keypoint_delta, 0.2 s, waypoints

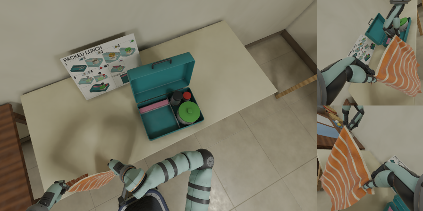R -148 768 -26, -18 98 -8, -75 -8 66, 0, tips 11 34 106, 16 42 105, 3 41 106. L -319 715 -97, 0 100 5, -15 5 -99, 0, tips 12 -36 105, 21 -41 105, 4 -40 106. Base. Camera 1823, 5 95 32, 100 -5 0

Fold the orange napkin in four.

R504458474534503515530505509t503519494i500489496m501494497 L510500470498499486502501494t502484495i496510496m500506497 B500501500
